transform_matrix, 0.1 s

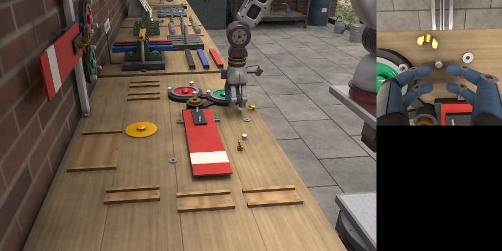R 763 -51 30, -1 1 -100, 0 100 1, 25, tips 18 -20 131, 18 20 130, -18 21 130, -18 -20 131. Base. Camera 1018 1017 522, -7 -88 -47, -100 9 -1
matrix: -1.000 -0.004 -0.009 0.763 -0.004 1.000 0.007 -0.051 0.009 0.007 -1.000 0.030; gripper: 0.025; thumb: 0.018 -0.020 0.131; index: 0.018 0.020 0.130; middle: -0.018 0.021 0.130; ring: -0.018 -0.020 0.131
base: 0.000 0.000 0.000

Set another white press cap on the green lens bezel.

matrix: -1.000 -0.004 -0.009 0.763 -0.004 1.000 0.007 -0.052 0.009 0.007 -1.000 0.021; index: 0.018 0.020 0.131; middle: -0.018 0.020 0.130; ring: -0.018 -0.020 0.130
